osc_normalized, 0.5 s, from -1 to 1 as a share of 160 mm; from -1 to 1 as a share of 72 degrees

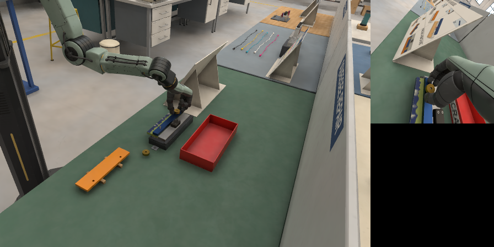R 554 -266 75, -1 1 -100, 96 28 -1, 31, tips 20 31 149, 31 81 150, 8 81 150, -13 49 77. Base. Camera 118 -1179 712, 38 72 -57, 91 -41 10

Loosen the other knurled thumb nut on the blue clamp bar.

[-0.003, 0.001, 0.002, -0.001, -0.001, -0.469, 0.48, -0.001, 0.007, 0.000, 0.000, 0.000, 0.000, 0.000, 0.000, 0.000, 0.000, 0.000, 0.000, 0.000, 0.000, 0.000]
